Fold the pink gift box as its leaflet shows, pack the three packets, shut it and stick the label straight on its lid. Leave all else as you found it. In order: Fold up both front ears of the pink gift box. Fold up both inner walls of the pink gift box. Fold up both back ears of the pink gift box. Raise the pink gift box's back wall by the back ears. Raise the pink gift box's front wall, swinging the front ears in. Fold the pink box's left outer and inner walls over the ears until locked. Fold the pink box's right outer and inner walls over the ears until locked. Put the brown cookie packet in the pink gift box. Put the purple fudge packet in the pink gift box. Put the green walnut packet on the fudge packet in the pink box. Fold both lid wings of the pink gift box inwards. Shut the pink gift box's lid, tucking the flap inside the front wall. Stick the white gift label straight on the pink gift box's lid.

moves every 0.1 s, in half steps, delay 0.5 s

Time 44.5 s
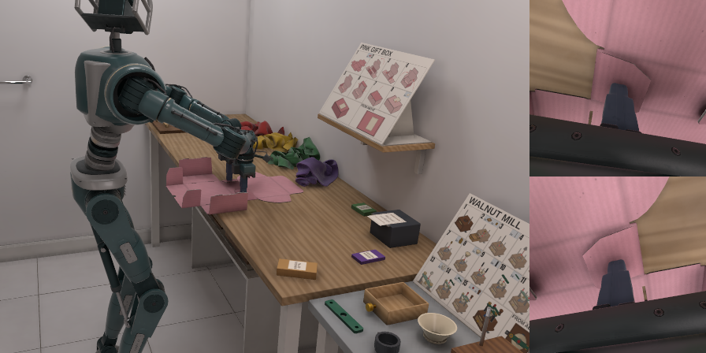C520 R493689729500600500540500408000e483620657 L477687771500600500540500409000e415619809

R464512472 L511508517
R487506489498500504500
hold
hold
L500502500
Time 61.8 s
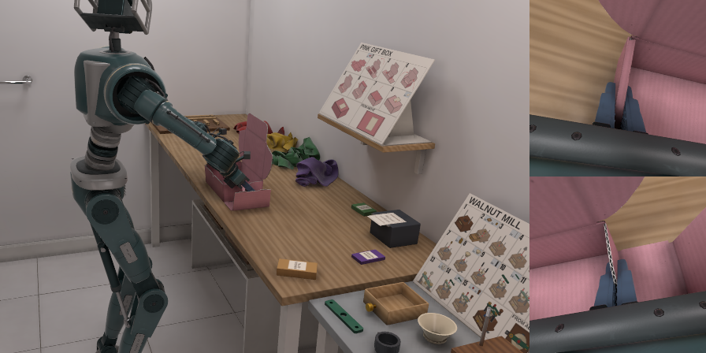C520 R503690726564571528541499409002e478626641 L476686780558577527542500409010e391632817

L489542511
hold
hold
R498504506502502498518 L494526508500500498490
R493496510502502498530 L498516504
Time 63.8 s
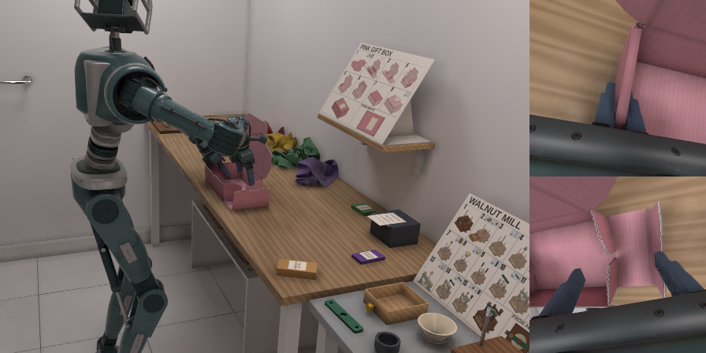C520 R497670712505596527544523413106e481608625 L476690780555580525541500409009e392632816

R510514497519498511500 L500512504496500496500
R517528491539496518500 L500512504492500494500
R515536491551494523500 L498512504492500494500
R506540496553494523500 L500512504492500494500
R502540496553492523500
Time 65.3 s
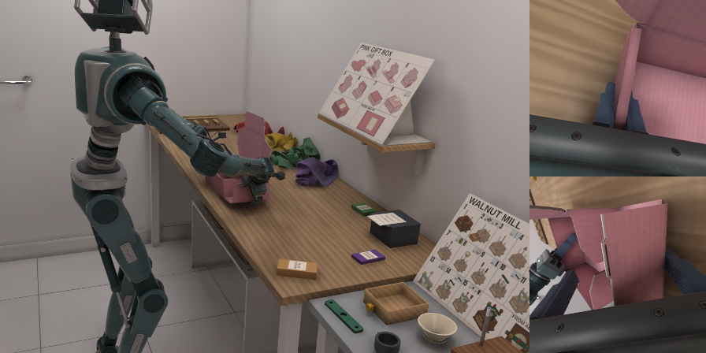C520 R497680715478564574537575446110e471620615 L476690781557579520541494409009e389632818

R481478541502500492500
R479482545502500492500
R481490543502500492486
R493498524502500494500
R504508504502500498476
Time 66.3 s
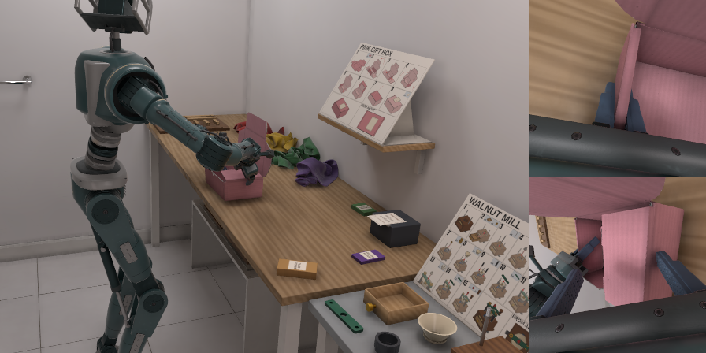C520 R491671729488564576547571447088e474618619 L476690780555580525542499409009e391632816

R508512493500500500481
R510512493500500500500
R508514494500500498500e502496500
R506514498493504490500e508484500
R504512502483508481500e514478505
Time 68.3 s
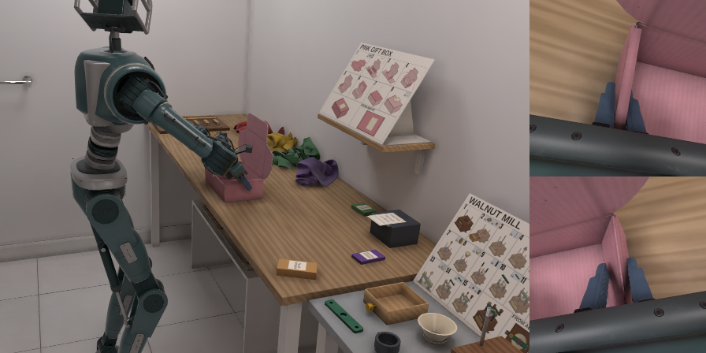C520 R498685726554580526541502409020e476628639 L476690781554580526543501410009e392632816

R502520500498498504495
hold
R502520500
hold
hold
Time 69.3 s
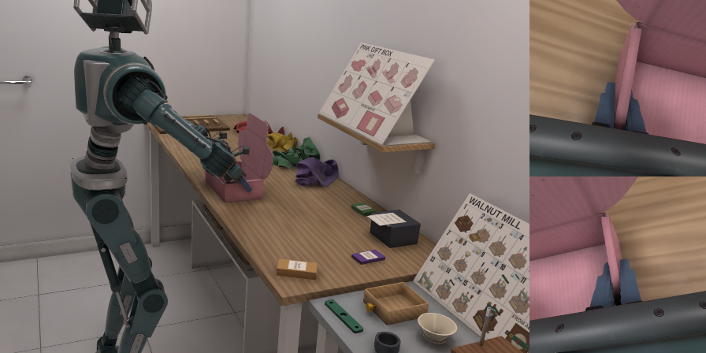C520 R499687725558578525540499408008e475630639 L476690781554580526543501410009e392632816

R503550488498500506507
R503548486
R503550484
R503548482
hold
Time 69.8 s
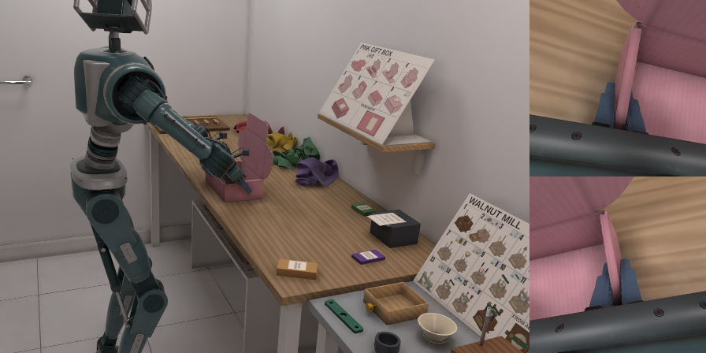C520 R499689725559577525540499408010e474631639 L476690780554580526543501409009e392632816

hold
hold
R506516492502498496514 L504502500500504496515
R506496500502498496521e504494496 L508492498500506496521
R506486502 L508486500
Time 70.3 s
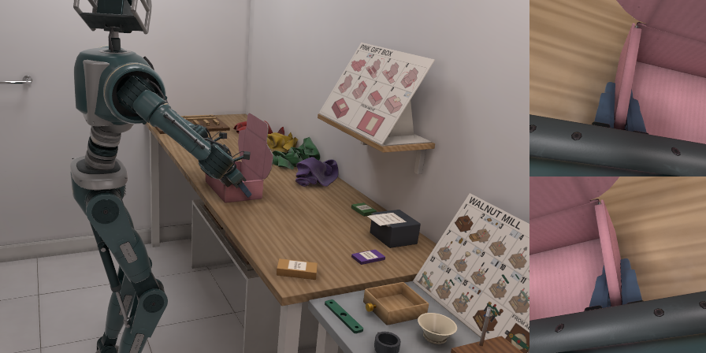C520 R498692725555580524540500408010e474631639 L476690780554580526542501409009e392632816

R502476502502498498515 L504482500498502496512
R484450495498498506500 L494474498498500502500
R469424484495500514510 L484464493498500506504
R462418472493502518500e517462481 L480460493498500508500
R466424458493506520514e515460477 L480458493495500510503
R480448431493516518500e505466454 L482458493495500510500
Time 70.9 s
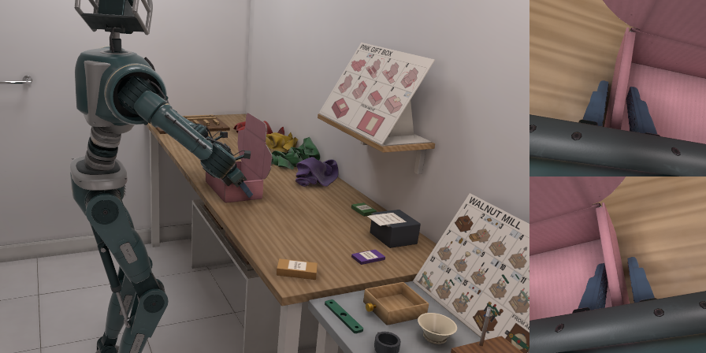C520 R498689725555580524540500408038e475630639 L477687780556579525540500408033e392632817

R494470403493524518518e492470431 L480460493495500510500e505476512
R499482392495528518500e481468419 L480460493498500508500
R501484392495528518513e475464416 L478464497497500510500
R508488394495526514500e471460418 L471474508497502510500
R518494397497522510500 L465482520497504510500
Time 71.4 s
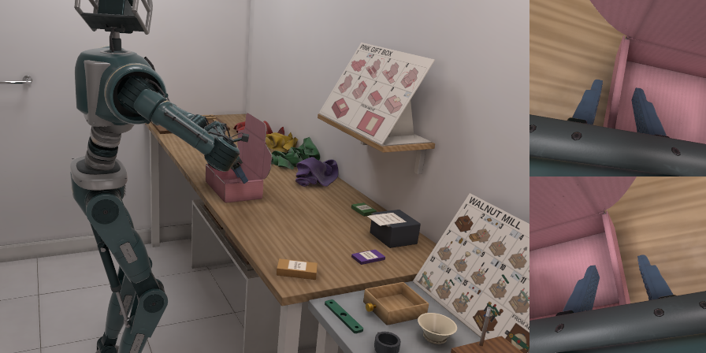C520 R491671718545587519537501407060e479621632 L472678778551583522540500409040e392627819

R528500400498514506500 L460486526496504508500
R538506402498510502500 L462488526496504508500
R544510402500508500500 L460490526497504510500
R544510402500506500500 L462488526497504510500
R544508402500506500500 L460488526497504510500
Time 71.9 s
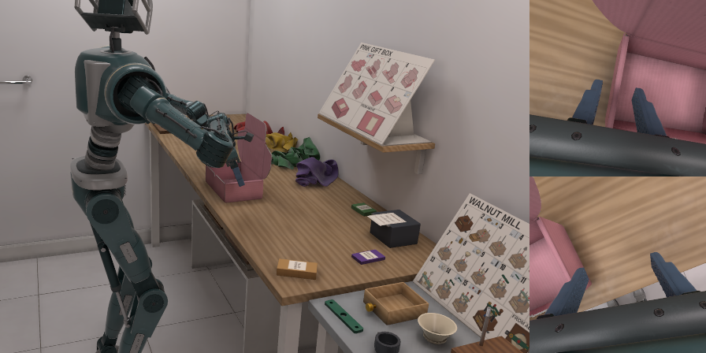C520 R492666690536593505513500401083e471611610 L466668778544588519539500408040e390622823

R544508402500508500500 L460488526497504510500
R544508402500508500500 L462488526498504508500
R544508402500508500500 L462488526498504508500
R544508402498506500500 L460488526497504510500
R544508404498506500500 L460486526495504510500
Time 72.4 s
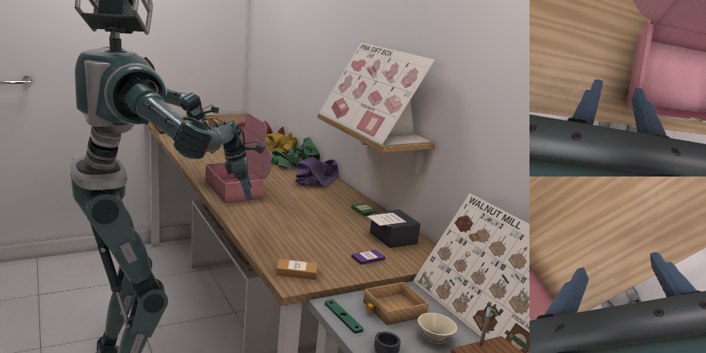C520 R502668664534594502505500400083e458598593 L456665785538591515536501407040e380616829

R544508402500508500500 L462486528495504510500
R544508402500508500500 L462488526497504510500
R544508402500508500500 L460486526498506508500
R544510404500506500500 L460486526498504508500
R542508402500506498500 L460488528497504510500
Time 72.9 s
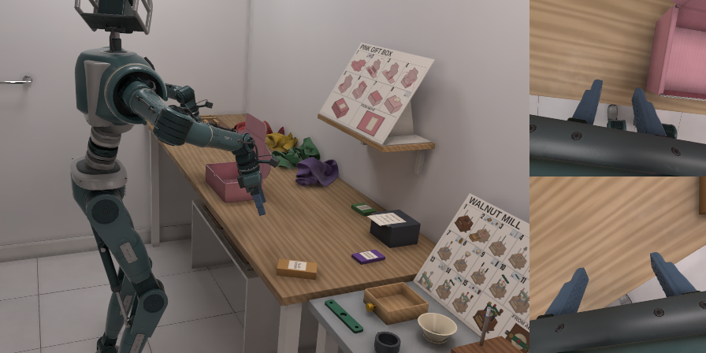C520 R514670635534594499498500400083e448589586 L444661792530595510532501405040e369609833

R544508402498508498500 L462488526497504510500
R544508402498508500500 L462486526498504508500
R542508410500506500500 L464488524498504508500
R525504443500504500500 L477492517
R509502481 L492498506
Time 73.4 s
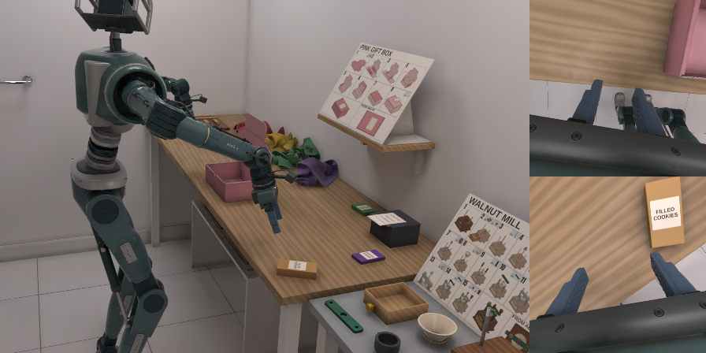C520 R524672612534594498493500400083e446586584 L434658798523597507528500404040e357602835

hold
L500502500
hold
hold
R508536504
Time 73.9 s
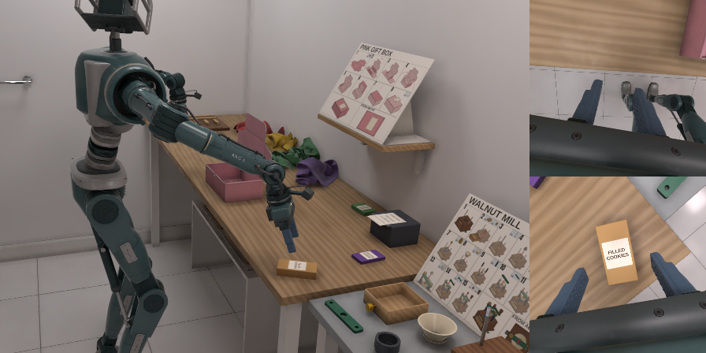C520 R533673592534594496487500401083e448589586 L426655804517598504525500403040e350597834

R516572507
R517584509
R516572505e529540524
R510558503e525530522
R508544500500500498497
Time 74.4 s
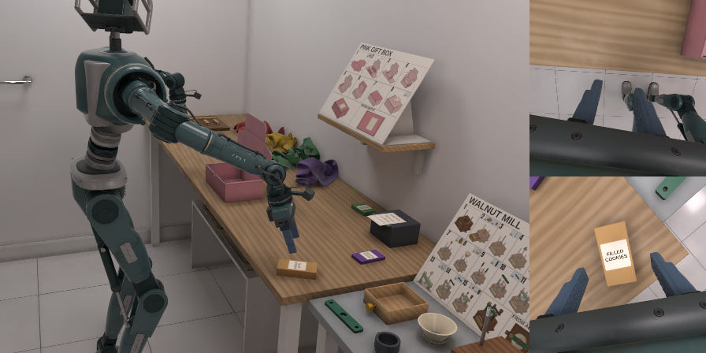C520 R534675592534594496487500401083e449591586 L426655804517598504525500403040e350597834

R504524500
R500510500
hold
hold
hold
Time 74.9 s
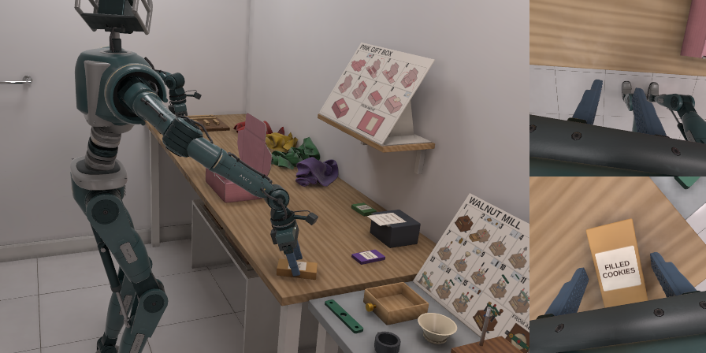C520 R538693593534594496487500401083e456601592 L426655804517598505525500403040e350597834

R500498500500500500497
hold
R500500500500500500497
hold
R500500500500500500497
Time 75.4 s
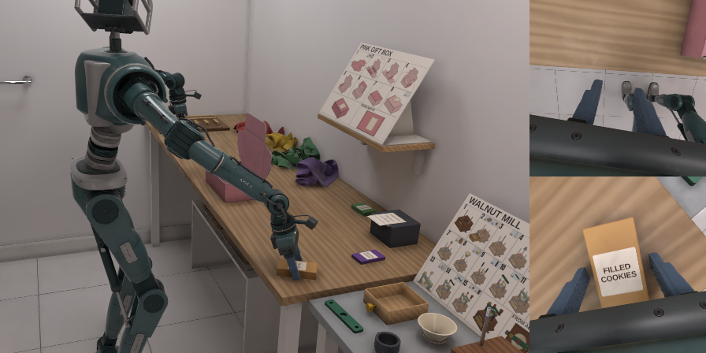C520 R538694593534594496487500401077e457601592 L426655804517598505525500403040e350597834

hold
R500500500500500500497
hold
R500500500500500500497
hold
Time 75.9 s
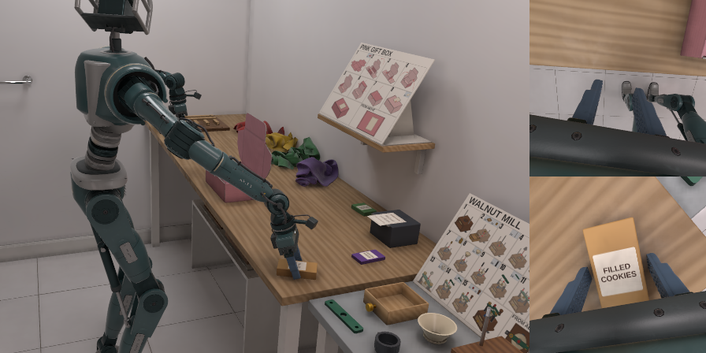C520 R538694593534594496487500401071e457601592 L426655804517598505525500403040e350597834

R500500500500500500497
hold
R500500500500500500497
hold
R500500500500500500497
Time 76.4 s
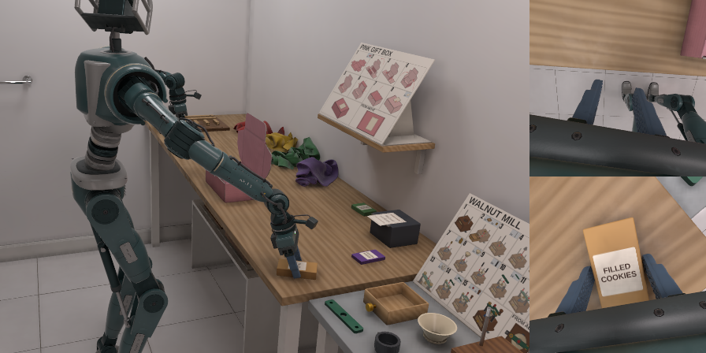C520 R538694593534594496487500401062e457601592 L426655804517598505525500403040e350597834

hold
hold
R500500500500500500497
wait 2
R496470500
R492440502
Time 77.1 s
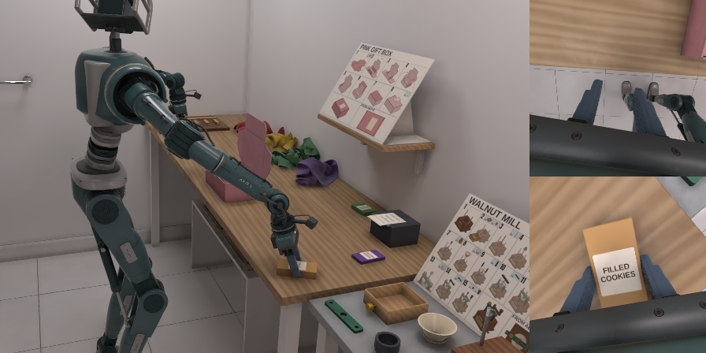C520 R538694593534594496487500401057e457601592 L426655804517598505525500403040e350597834

R486412501
R480406507
R472426530500498502500
R466454560500496502500
R461478584500494500500
R458488592500492500500
R456492596500492500500
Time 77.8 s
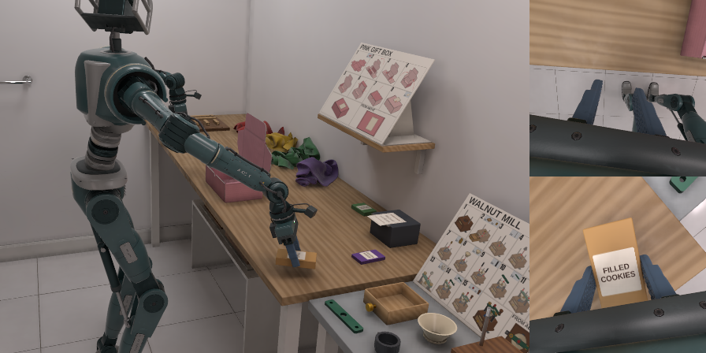C520 R535678594534594496487500401056e450592587 L426655804517598505525500403040e350597834

R456492596500494500500
R456494598502494500500
R458494596502492502500
R458492596500492502500
R458492596500492500500
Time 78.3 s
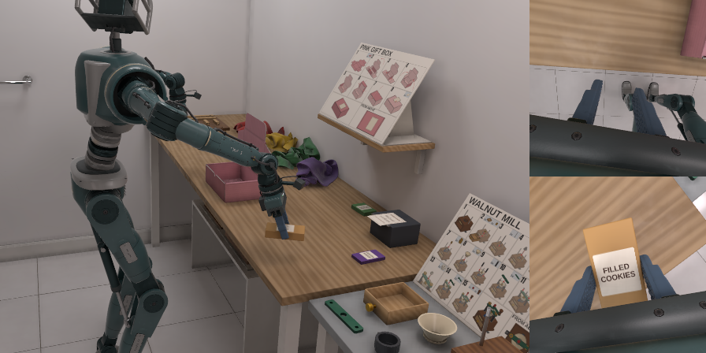C520 R525671614534594497492499400056e446587585 L426655804517598505525500403040e350597834

R456492598502492500500
R456492596500494500500
R456492596500494500500e540534530
R456492596500492500500e544532535
R458492596500492500500e547538543
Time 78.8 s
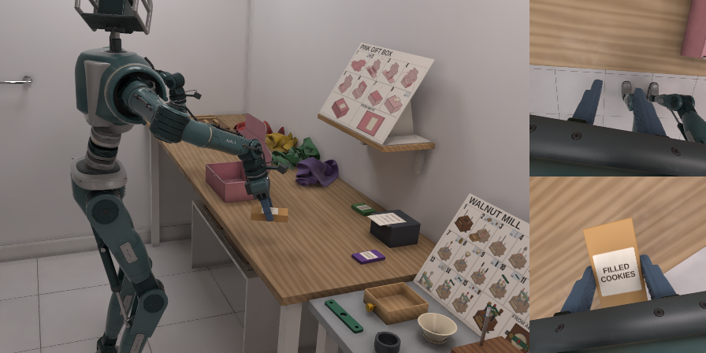C520 R514669640534594499499499400056e450591587 L426655804517598505525500403040e350597834

R456492596500492502500
R456492596502492502500
R458492596502492500500
R460494596500492500500
R462496598500492500500
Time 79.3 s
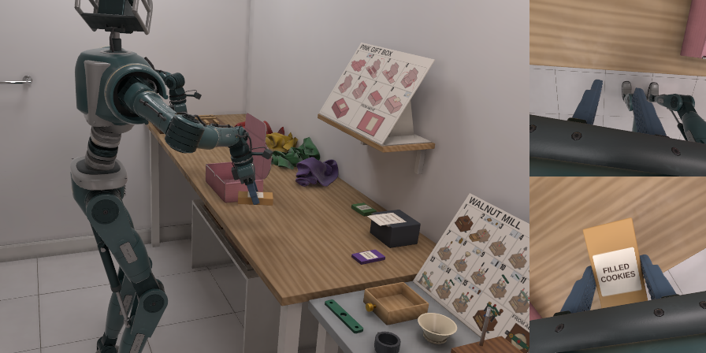C520 R503668663535594501505500400056e461600595 L426655804517598505525500403040e350597834

R470500600500490500500
R476504603500488500500e538534598
R480506603500488500500e534526602
R480506603502488500500
R478506605502486500500
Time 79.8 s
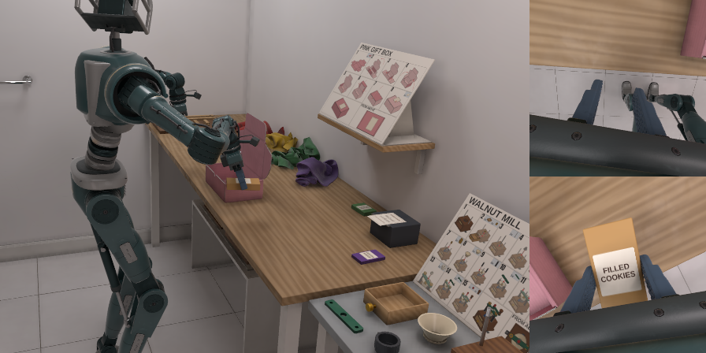C520 R492666688534594504512500401056e473613614 L426655804517598505525500403040e350597834

R480506603500486500500
R480506603500486500500
R480504603500488500500e500504598
R480504603502488500500e496498598
R480506603502488500500
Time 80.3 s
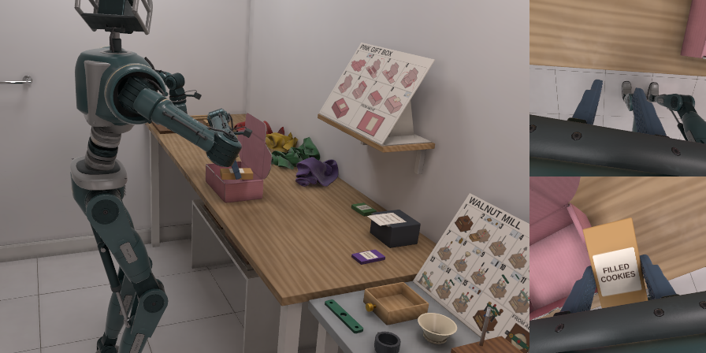C520 R486667715533594508522500402056e481621640 L426655804517598505525500403040e350597834

R480506603502486500500
R480510599500486500500
R488536571
R496566540502496498500
R503592516
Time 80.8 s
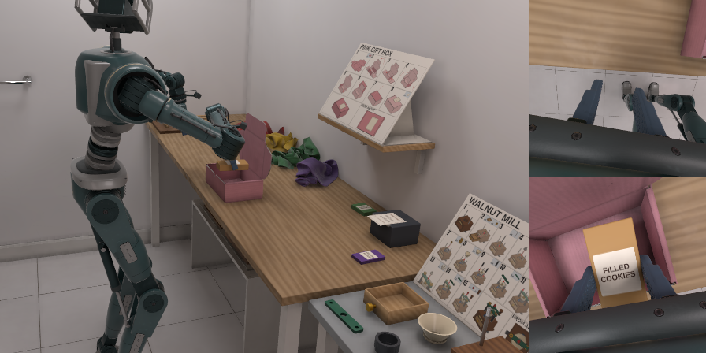C520 R481669746532594511534500406056e480623667 L426655804517598505525500403040e350597834

R504596504e480530503
R504570500
R502536498
R500518498
R500514498500500500510
